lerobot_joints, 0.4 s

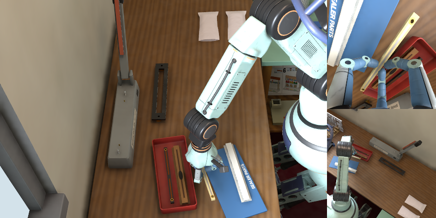R joints -36 17 115 -10 39 25, 329 256 55, 0 1 -100, 95 32 0, 13, tips 0 -16 133, 11 8 132, -11 8 131. Torso joints 165. Base. Camera 287 1017 1317, 12 -62 -77, -99 -9 -8
{"j1.pos": -36.3, "j2.pos": 17.1, "j3.pos": 114.7, "j4.pos": -9.8, "j5.pos": 39.3, "j6.pos": 24.5, "grip.pos": 9, "thumb_x.pos": 0.0, "thumb_y.pos": -16.2, "thumb_z.pos": 132.7, "index_x.pos": 11.3, "index_y.pos": 8.0, "index_z.pos": 131.6, "middle_x.pos": -11.5, "middle_y.pos": 7.9, "middle_z.pos": 131.5, "t1.pos": 164.9, "forward.pos": 0.0, "left.pos": 0.0, "turn_left.pos": 0.0}

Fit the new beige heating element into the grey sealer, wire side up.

{"j1.pos": -25.4, "j2.pos": 19.4, "j3.pos": 104.4, "j4.pos": -6.5, "j5.pos": 46.0, "j6.pos": 14.9, "grip.pos": 0, "thumb_x.pos": 0.0, "thumb_y.pos": -13.1, "thumb_z.pos": 131.6, "index_x.pos": 9.4, "index_y.pos": 5.9, "index_z.pos": 130.2, "middle_x.pos": -9.7, "middle_y.pos": 5.3, "middle_z.pos": 130.0, "t1.pos": 164.9, "forward.pos": 0.0, "left.pos": 0.0, "turn_left.pos": 0.0}
